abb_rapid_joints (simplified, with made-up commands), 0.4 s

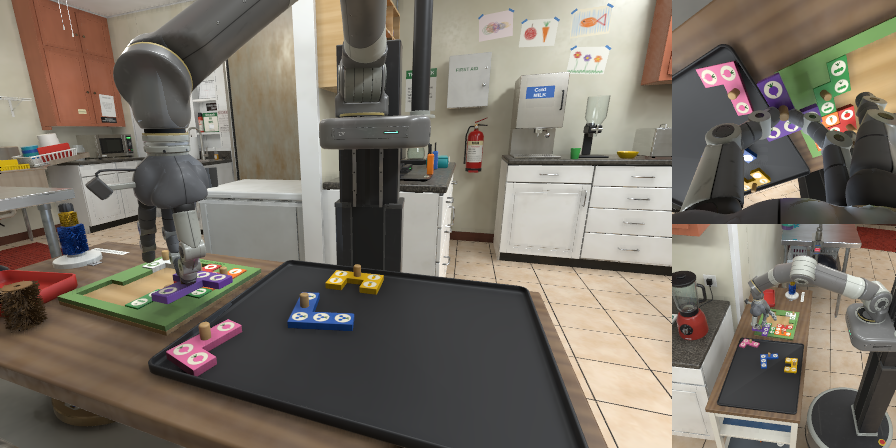R joints -15 61 -47 92 35 60 59, 620 -187 97, -3 -3 -100, -59 -81 5, 8, tips 0 -17 175, 30 101 174, 0 15 178, -30 101 174. Torso joints 903. Base. Camera 1045 170 292, -94 -24 -25, -24 97 -3
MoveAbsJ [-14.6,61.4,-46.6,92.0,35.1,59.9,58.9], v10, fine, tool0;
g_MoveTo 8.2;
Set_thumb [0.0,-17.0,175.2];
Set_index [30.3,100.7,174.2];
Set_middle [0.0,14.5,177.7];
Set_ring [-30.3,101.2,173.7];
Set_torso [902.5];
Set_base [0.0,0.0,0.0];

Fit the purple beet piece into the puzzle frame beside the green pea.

MoveAbsJ [-2.9,61.7,-45.6,90.7,34.2,58.9,49.6], v300, fine, tool0;
g_MoveTo 0.0;
Set_thumb [0.0,0.4,167.5];
Set_index [30.3,99.9,174.6];
Set_middle [0.0,-13.4,163.5];
Set_ring [-30.3,97.7,175.2];
Set_base [-0.1,0.0,0.0];
